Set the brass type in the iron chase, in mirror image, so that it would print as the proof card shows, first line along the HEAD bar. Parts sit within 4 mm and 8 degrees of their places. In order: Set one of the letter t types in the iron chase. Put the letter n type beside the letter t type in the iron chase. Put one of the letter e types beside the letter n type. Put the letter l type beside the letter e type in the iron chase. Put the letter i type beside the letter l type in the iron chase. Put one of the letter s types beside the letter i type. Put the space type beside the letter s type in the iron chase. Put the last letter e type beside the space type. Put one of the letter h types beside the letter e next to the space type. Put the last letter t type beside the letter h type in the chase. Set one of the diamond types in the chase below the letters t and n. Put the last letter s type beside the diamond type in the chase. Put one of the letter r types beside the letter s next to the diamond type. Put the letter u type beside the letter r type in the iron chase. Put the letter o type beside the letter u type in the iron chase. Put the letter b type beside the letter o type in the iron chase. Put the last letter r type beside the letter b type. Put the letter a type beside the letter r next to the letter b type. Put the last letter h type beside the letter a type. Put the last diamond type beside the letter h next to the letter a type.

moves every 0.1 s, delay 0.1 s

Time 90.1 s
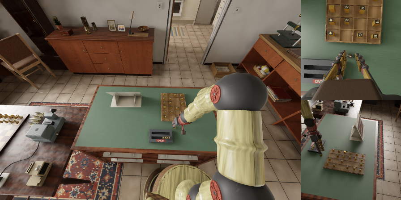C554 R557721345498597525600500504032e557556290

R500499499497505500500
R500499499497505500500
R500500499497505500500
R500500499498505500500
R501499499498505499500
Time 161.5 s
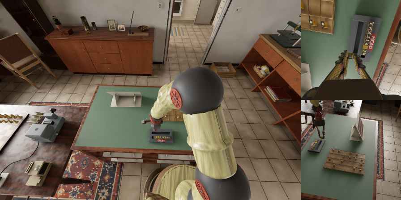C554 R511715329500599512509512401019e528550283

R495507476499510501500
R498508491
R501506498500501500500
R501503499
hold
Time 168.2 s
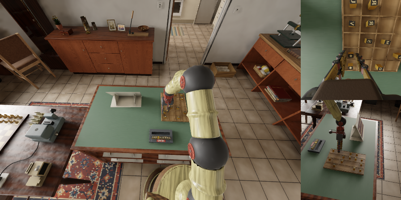C554 R537725380500600500600500504032e545572316

R501499499500500500500
R500498499500500500483
R500498499
hold
hold
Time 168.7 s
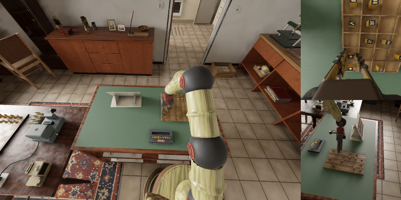C554 R537726380500600500600500504027e545573316

hold
hold
hold
R501498499500500500494
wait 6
R500490498
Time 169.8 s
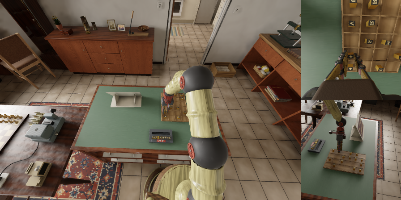C554 R537726380500600500600500504019e545573316

R500482498
R501474496500503500500
R502473490500508500500
R502479477500520501500
R503489462500533503500
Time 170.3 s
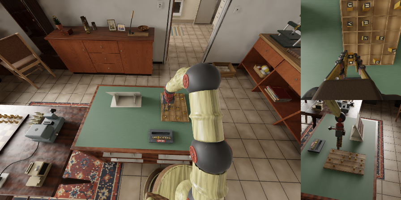C554 R538715375499600500599501489019e546564309

R504496454501541503500
R505498451501544503500
R505499449501545503500
R505500448502546503500
R505500449502546502500
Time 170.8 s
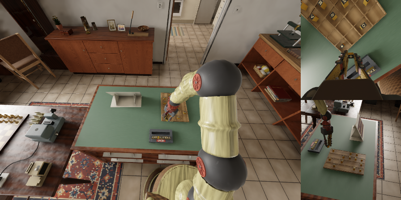C554 R540715350496600506559508420019e548554296

R504500451502544501500
R503500459502537501500
R503502467501529501500e496495494
R502504478500521500500
R501506489500511500500
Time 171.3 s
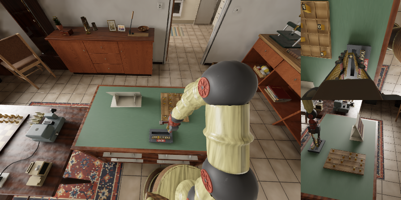C554 R542717331500599512501512401019e547550290

R501507494500504500500
hold
R501500498
hold
hold
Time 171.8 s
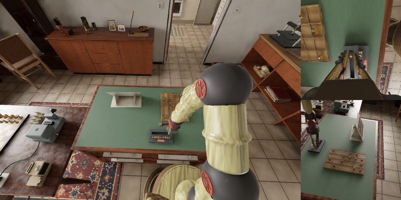C554 R542720329500599511498511401019e546551290

hold
R501500500
R501502499501501500500
R500504499
R500504498
R500503499
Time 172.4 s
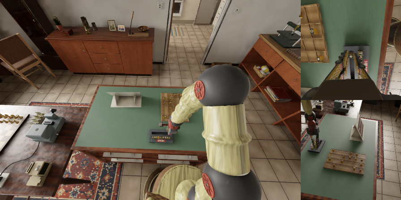C554 R542722330500599512497512401019e546553291

R501504498
R501504499
R501503499
R501502498500500500500
R501501497499500500500
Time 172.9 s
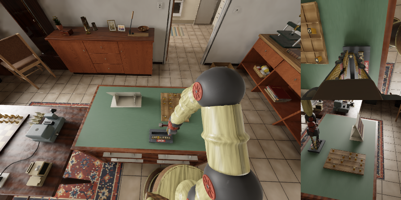C554 R542724330500599512497512401019e546555292

R502501498497500500500
R503502500495500500500
R502505501494500500500
R501505501494500500500
R501502501495500500500
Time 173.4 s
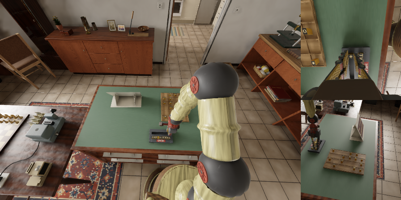C554 R542727330501600503497503400019e546557299

R501500500497500501500
R501499499
hold
hold
R500498499500500500510
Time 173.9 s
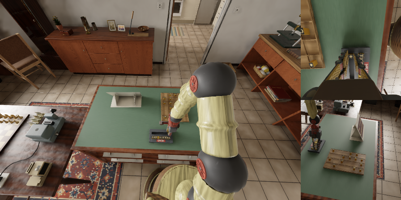C554 R543727330500600500497500400019e547558300

R500499499500500500507
hold
R501498499
hold
hold
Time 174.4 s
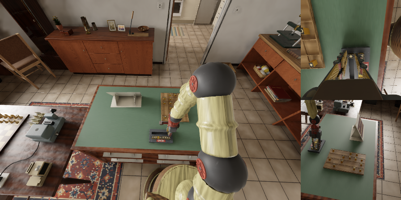C554 R543727330500600500497500400027e547558300

hold
hold
R500491499500499500505
R501482501500498500500
R503477509500493500500
R505479521500486500500
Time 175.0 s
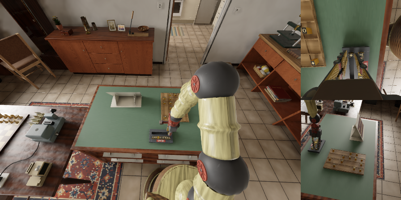C554 R543724330500600500498500400027e547555297

R507487539500474500500
R510495554500464500500
R512500562500458500500
R512500563500456500500
R512500562501456500500
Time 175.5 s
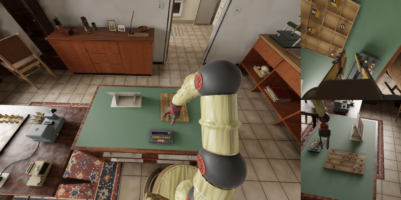C554 R547719357500600499556500417032e551560305

R511499562501457500500
R511500560501458500500
R511501557501461500500
R509504541501471500500
R505504524502482500500
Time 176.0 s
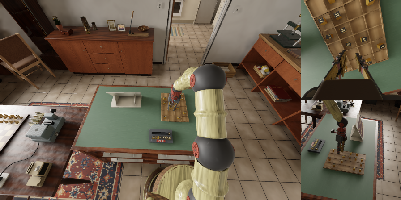C554 R552720389500600499598500479032e554575318

R502503509502492500500
R501500502
R501500498501500500500
hold
hold
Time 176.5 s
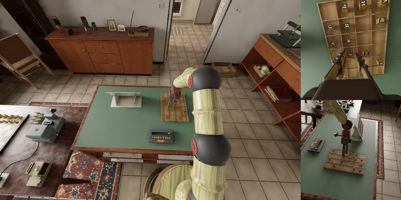C554 R553721393500600500599500490032e554577320

hold
R500504499
R500509498
R500510498
R501507499
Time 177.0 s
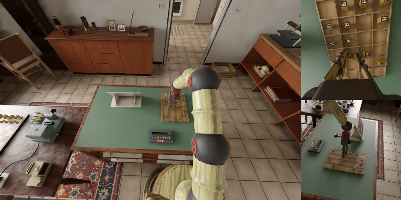C554 R553725393500600500599500490032e554579321

R501503499
hold
hold
R501498498500499500483
hold
hold
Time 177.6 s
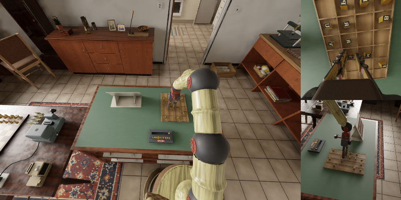C554 R553726393500600500600500490032e554580322

hold
hold
R500498499
hold
hold
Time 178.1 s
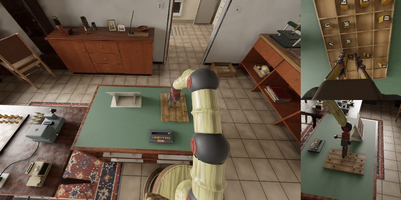C554 R553726393500600500600500491020e554580321

hold
R501498499500500500494
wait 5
R500491499
R500482498501501500500
R500474494501503500500
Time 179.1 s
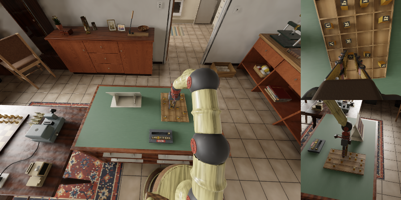C554 R553724393500600500600500490019e554579321

R498472486500508501500
R493479471500519502500
R489489454500530502500
R487496443501537503500
R486498438501540503500
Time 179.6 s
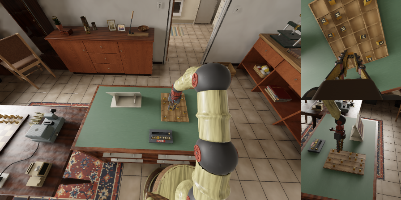C554 R548715375497600503587504450019e553563308

R486499437501541503500
R486499438502541503500
R486499439502541502500
R487500441502539502500
R489501449502533501500
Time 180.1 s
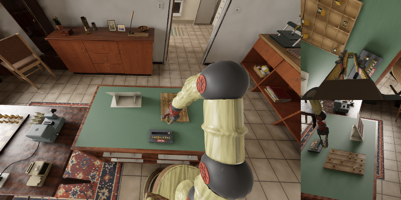C554 R541716343498599510528510405019e548552293

R491502458501528501500
R493504470500521501500
R497506483500511501500
R499506494500504500500
R500504498
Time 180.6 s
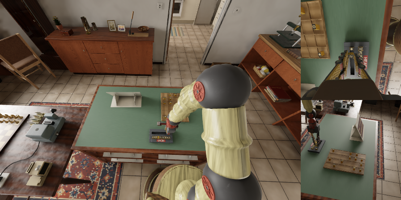C554 R538719330500599512498512401019e544551289

hold
hold
hold
hold
R501499499
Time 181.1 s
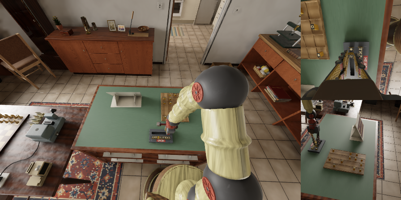C554 R538720330501599512498512401019e544552289

R501500499
R501502499
R501503499
R501504499
R500504499
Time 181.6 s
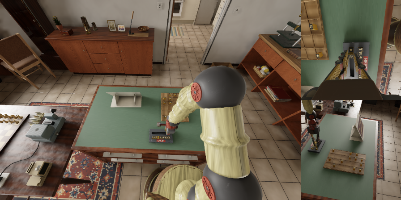C554 R538722330501599512498512401019e544553290

R500504498
R501503499
R501503499
R501503498
R501501497499500500500
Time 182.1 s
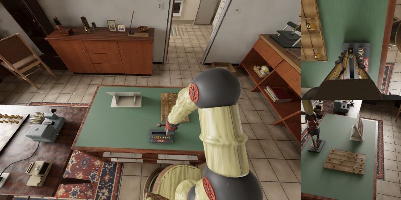C554 R538724330501599512498512401019e544556291

R502500498497501500500
R502502500494501500500
R502504502492500500500
R502503501492500501500
R501500500496500501500
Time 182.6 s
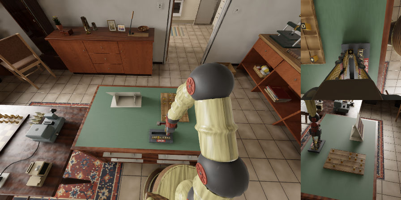C554 R539726330500600501497501400019e544557298

hold
hold
R501498499500500500510
R501498499500500500507
hold
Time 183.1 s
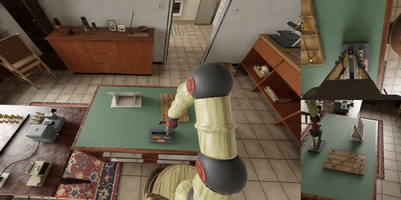C554 R539726330500600500497500400019e544557299

hold
hold
hold
hold
hold
R501491499500500500505
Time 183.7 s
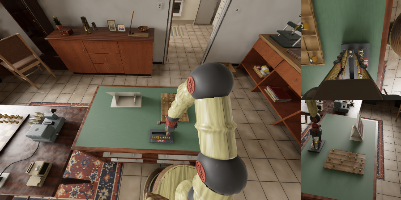C554 R539726330500600500497500400027e544557299

R501484502500498500500
R503480512500492500500
R505481524500485500500
R509488542500475500500
R512496555500467500500
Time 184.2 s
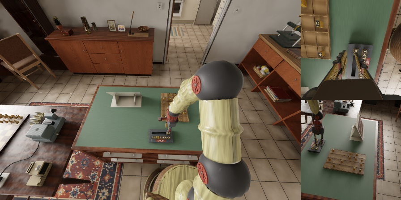C554 R540718338500600500514500401032e546553296

R513500561500463500500
R512500561500462500500
R512499561501461500500
R513499560501461500500
R514499561501462500500
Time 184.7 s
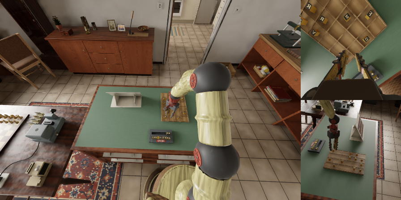C554 R547719374500600499579500439032e551566311

R513500561501462500500
R512500559501463500500
R511501555502465500500
R509503541502474500500
R506504524502484500500
